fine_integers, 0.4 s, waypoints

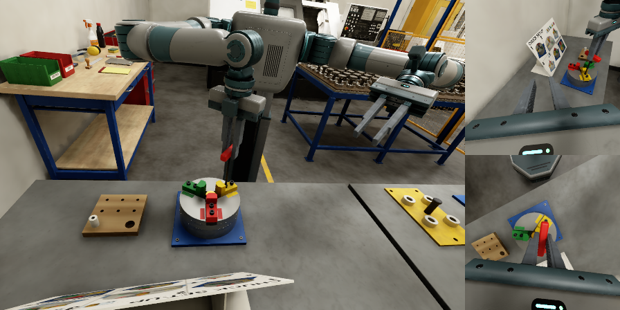R 638 -67 234, 0 0 -100, 36 93 1, 17. L 658 247 353, 61 -57 -54, -68 -73 0, 32. Base. Camera 1147 -49 567, -83 -2 -56, -10 99 12
63766,-6670,23393,5799,30854,77,1716,65803,24728,35275,23133,-9197,12623,3248,0,0,0

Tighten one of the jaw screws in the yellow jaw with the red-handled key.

63669,-6703,23322,-9653,29821,28,0,65810,24729,35244,23136,-9204,12634,3248,-1,0,4
